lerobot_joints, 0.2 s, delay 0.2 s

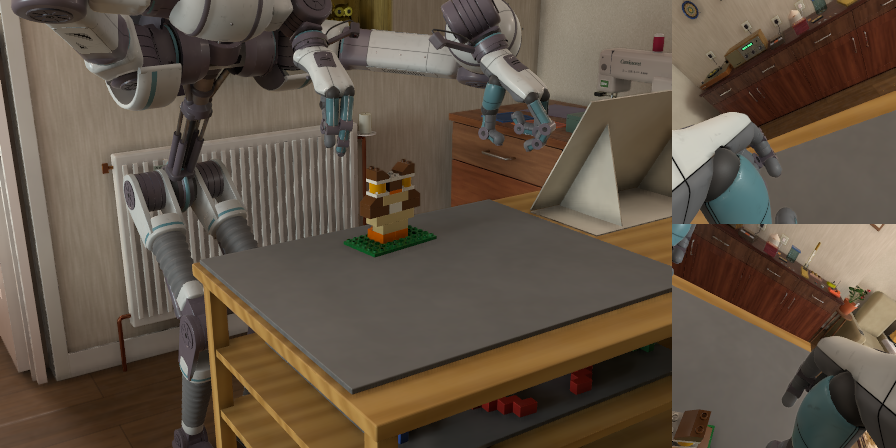R joints 150 37 -104 126 73 -90 107, 643 -62 228, 0 0 -100, 94 -33 0, 27, tips 21 25 153, 22 91 154, 9 54 93. L joints 115 39 -67 96 53 -91 59, 864 164 220, -1 0 -100, -98 -18 1, 24, tips 24 -27 133, 25 -89 135, 9 -54 92. Torso joints 343. Base. Camera 1788 -887 546, -77 55 -32, 59 81 -2
{"right_j1.pos": 149.6, "right_j2.pos": 37.2, "right_j3.pos": -104.5, "right_j4.pos": 126.1, "right_j5.pos": 72.5, "right_j6.pos": -90.2, "right_j7.pos": 107.2, "right_grip.pos": 23, "right_thumb_x.pos": 21.4, "right_thumb_y.pos": 25.2, "right_thumb_z.pos": 152.8, "right_index_x.pos": 22.1, "right_index_y.pos": 90.5, "right_index_z.pos": 154.2, "right_middle_x.pos": 8.7, "right_middle_y.pos": 54.4, "right_middle_z.pos": 92.7, "left_j1.pos": 115.0, "left_j2.pos": 39.2, "left_j3.pos": -66.9, "left_j4.pos": 96.1, "left_j5.pos": 52.7, "left_j6.pos": -90.9, "left_j7.pos": 59.3, "left_grip.pos": 21, "left_thumb_x.pos": 24.1, "left_thumb_y.pos": -27.0, "left_thumb_z.pos": 133.1, "left_index_x.pos": 25.1, "left_index_y.pos": -89.4, "left_index_z.pos": 135.3, "left_middle_x.pos": 8.8, "left_middle_y.pos": -54.4, "left_middle_z.pos": 92.4, "t1.pos": 343.3, "forward.pos": 0.0, "left.pos": 0.0, "turn_left.pos": 0.0}

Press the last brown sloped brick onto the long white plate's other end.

{"done": true}
